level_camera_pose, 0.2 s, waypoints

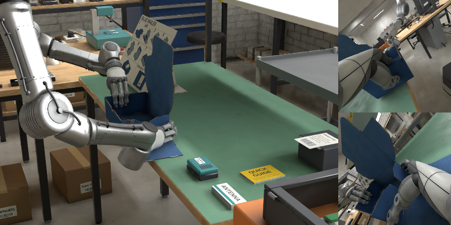R -95 656 1647, -40 7 91, 92 5 40, 104, tips 6 -40 114, 25 142 112, 6 143 112, -11 143 108. L -199 645 1837, 11 93 -35, -29 37 88, 4, tips 17 -41 131, 24 -61 134, 6 -62 133, -11 -63 131. Base. Camera 1477, -1 35 94, 100 2 0
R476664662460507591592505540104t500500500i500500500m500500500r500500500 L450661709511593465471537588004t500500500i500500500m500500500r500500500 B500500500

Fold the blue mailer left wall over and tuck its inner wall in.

R476664662461505592592505539104t500501501i500499500r499500500 L450661709511593465471537588000t491479491i497517492m500505497r500504499
